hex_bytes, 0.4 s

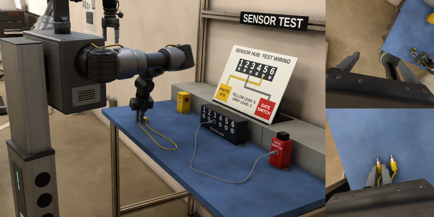R -107 603 1702, -14 94 32, 92 0 40, 12. L -284 244 1982, 0 100 0, 65 0 -76, 110. Base. Camera 1478, 1 31 95, 100 -2 0

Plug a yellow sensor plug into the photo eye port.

95891154F7F081DABFFFF800800800800800800000800800800
